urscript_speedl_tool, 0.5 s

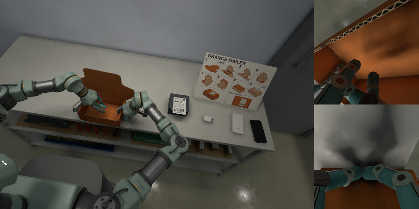R -114 932 518, -44 89 9, -61 -22 -76, 10, tips 0 -15 144, 7 -3 142, -14 9 146. L -236 889 533, 44 90 -4, -88 44 18, 31, tips 0 -34 130, 13 -12 156, -18 2 155. Base. Camera 1754, 8 84 54, 100 -9 0

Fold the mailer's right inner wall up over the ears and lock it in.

speedl(in_tool([-0.012, -0.019, 0.001, -0.04, 0.02, -0.07]), a=5) # right
rq_move(255) # right
set_thumb([0.000, 0.002, -0.002]) # right
set_index([-0.002, 0.000, -0.001]) # right
set_middle([0.002, 0.000, -0.002]) # right
speedl(in_tool([0.040, -0.053, -0.087, 0.02, -0.18, 0.94]), a=5) # left
rq_move(201) # left
set_thumb([0.000, 0.000, 0.000]) # left
set_index([0.000, 0.000, 0.000]) # left
set_middle([0.006, -0.010, -0.001]) # left
set_base([0.000, 0.000, 0.000])
